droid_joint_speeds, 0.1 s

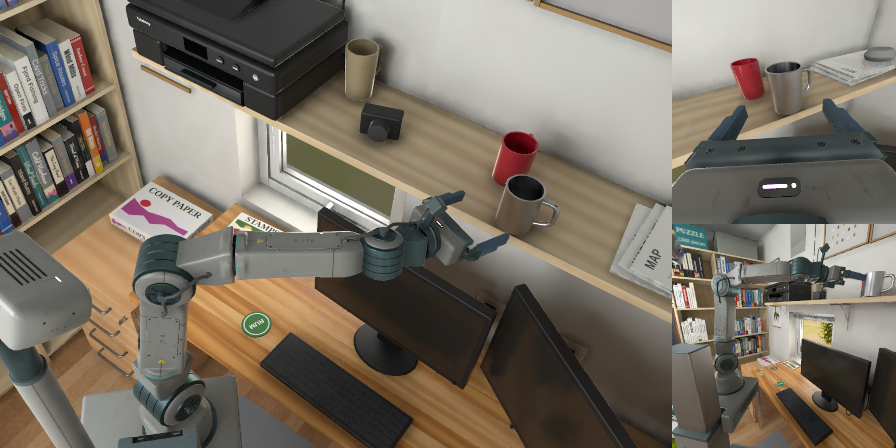R joints 52 2 -45 89 -104 -30 -76, 106 -600 1541, 37 -92 -14, -93 -38 -2, 110. Torso joints 605. Camera -602 -163 2346, 66 -16 -73, -18 -98 5

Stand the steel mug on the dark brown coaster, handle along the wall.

[0.19, 0.49, -0.06, -0.48, 0.24, -0.23, 0.14, 0.00, 0.000]
